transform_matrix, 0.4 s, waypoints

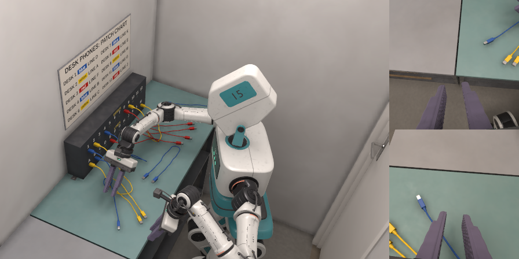R 579 79 110, 29 49 -82, 87 -50 0, 28. L 396 348 215, 40 -8 -92, -20 -98 0, 28. Camera 435 1189 1472, -11 -74 -66, -99 5 12
right matrix: 0.410 0.866 0.286 0.579 0.714 -0.500 0.491 0.079 0.568 0.003 -0.823 0.110; gripper: 0.028
left matrix: 0.896 -0.203 0.395 0.396 -0.186 -0.979 -0.081 0.348 0.403 -0.001 -0.915 0.215; gripper: 0.028

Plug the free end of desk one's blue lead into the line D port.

right matrix: -0.003 1.000 -0.002 0.547 0.820 0.003 0.572 0.142 0.572 0.000 -0.820 0.073
left matrix: 0.896 -0.203 0.395 0.396 -0.187 -0.979 -0.081 0.348 0.403 -0.001 -0.915 0.215
